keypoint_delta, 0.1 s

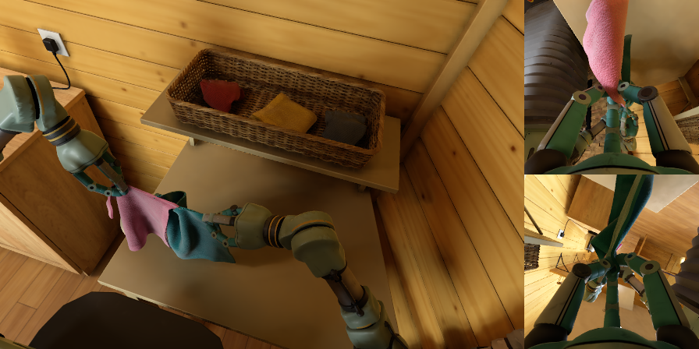R -65 594 332, -80 47 38, -45 -6 -89, 3, tips 0 -2 147, 11 8 148, -10 8 147. L -278 583 396, 44 88 -18, 8 16 98, 1, tips 0 10 148, -1 -6 146, -9 -3 149. Base. Camera 874, 6 79 61, 100 -7 0

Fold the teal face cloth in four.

R505499498523503543479498459t500534471i459474458m540475459 L496499502503510555495492447t500463472i466527457m544523453 B500500500
